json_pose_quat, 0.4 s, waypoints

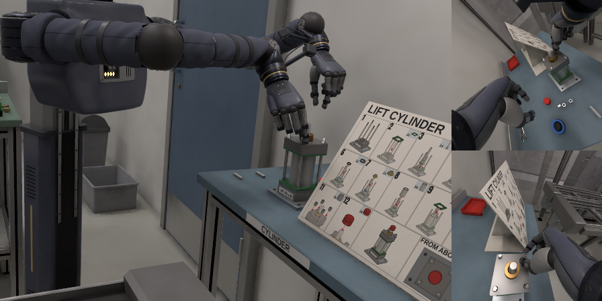R 602 112 167, 32 25 -92, 62 -79 0, 0, tips 15 36 124, 16 60 125, 7 44 72, -10 40 65, -21 39 58. L 544 330 216, 0 0 -100, -87 50 0, 12, tips 15 -28 124, 15 -66 126, 7 -43 74, -10 -40 66, -22 -39 59. Base. Camera 1055 -956 427, -51 82 -26, 84 54 9
{"right": {"position": [0.602, 0.112, 0.167], "rotation": [0.067, -0.925, -0.319, -0.195], "gripper": 0.000, "thumb": [0.015, 0.036, 0.124], "index": [0.016, 0.060, 0.125], "middle": [0.007, 0.044, 0.072], "ring": [-0.010, 0.040, 0.065], "little": [-0.021, 0.039, 0.058]}, "left": {"position": [0.544, 0.330, 0.216], "rotation": [0.000, 0.501, -0.866, 0.000], "gripper": 0.012, "thumb": [0.015, -0.028, 0.124], "index": [0.015, -0.066, 0.126], "middle": [0.007, -0.043, 0.074], "ring": [-0.010, -0.040, 0.066], "little": [-0.022, -0.039, 0.059]}, "base": [0.000, 0.000, 0.000]}

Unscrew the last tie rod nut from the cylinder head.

{"right": {"rotation": [0.094, -0.796, -0.583, -0.134], "thumb": [0.016, 0.052, 0.119], "index": [0.019, 0.043, 0.119], "middle": [0.007, 0.044, 0.069], "ring": [-0.010, 0.040, 0.061], "little": [-0.020, 0.039, 0.055]}, "left": {"rotation": [-0.002, 0.500, -0.866, -0.001], "thumb": [0.014, -0.028, 0.124], "index": [0.015, -0.065, 0.125], "ring": [-0.010, -0.041, 0.066], "little": [-0.021, -0.039, 0.059]}}
